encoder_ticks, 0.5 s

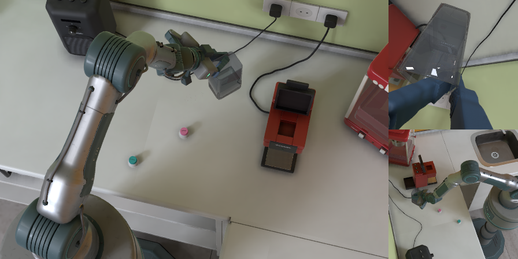R joints 13 55 101 55 -27 -27, 687 -244 202, 50 -50 -71, 71 71 1, 2. Torso joints 490. Camera -156 -433 1931, 33 12 -94, 24 -97 -4
2194,2672,3201,2670,1739,1740,2,490

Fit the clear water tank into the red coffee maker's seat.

2192,2749,2990,3154,1642,1436,0,490
